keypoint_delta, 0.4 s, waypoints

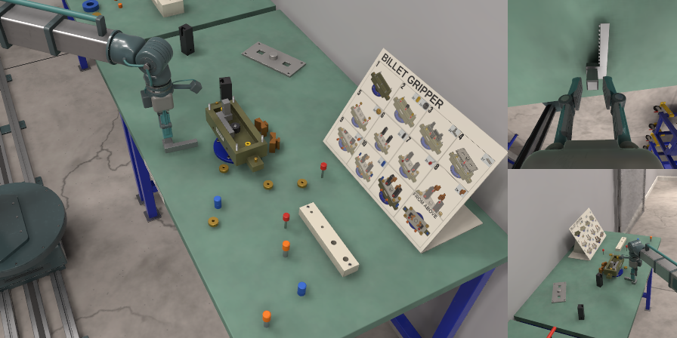R -233 958 1055, 0 100 0, 32 0 -95, 32. Base. Camera 1027, 0 73 69, 100 0 0

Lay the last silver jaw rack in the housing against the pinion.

R499522500502500500500500500
